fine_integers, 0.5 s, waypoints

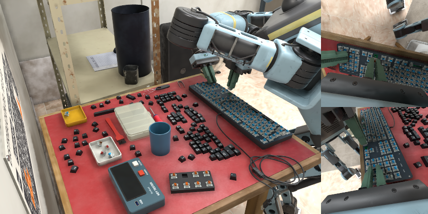R 402 51 788, -58 45 -68, 57 82 5, 10. L 308 92 810, 14 5 -99, -81 58 -8, 6. Base. Camera 69 1089 1346, 41 -73 -54, -88 -48 -2
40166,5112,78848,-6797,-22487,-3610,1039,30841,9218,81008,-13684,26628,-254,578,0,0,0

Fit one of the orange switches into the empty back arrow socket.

40142,5029,77864,-6877,-22637,-3482,978,31005,9520,79701,-13799,26567,-244,0,-20,-21,2
